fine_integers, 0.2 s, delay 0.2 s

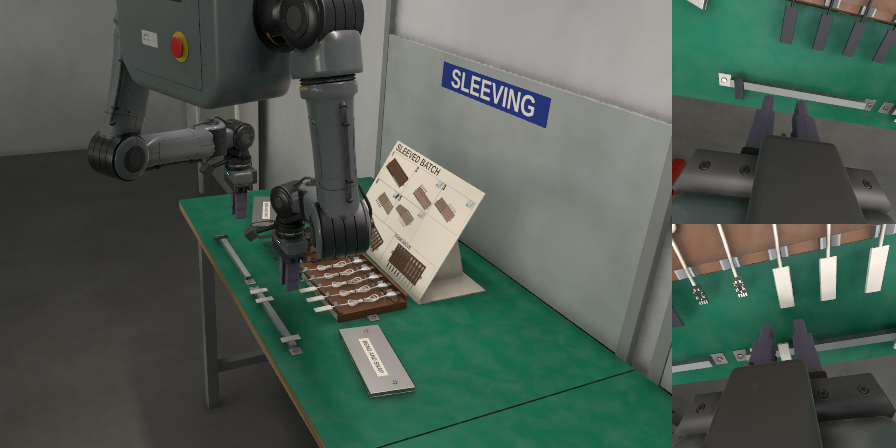R 200 3 54, 0 0 -100, -34 -94 0, 23. L 272 287 116, 0 0 -100, -34 -94 0, 23. Base. Camera -681 -1003 809, 65 64 -41, 71 -70 4
20039,324,5424,30924,-5500,-10,2323,27205,28727,11638,30914,-5487,29,2340,0,0,0

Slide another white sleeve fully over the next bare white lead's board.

16316,2657,5509,30934,-5489,-21,2323,27217,28734,11644,30916,-5490,33,2340,-7,1,1
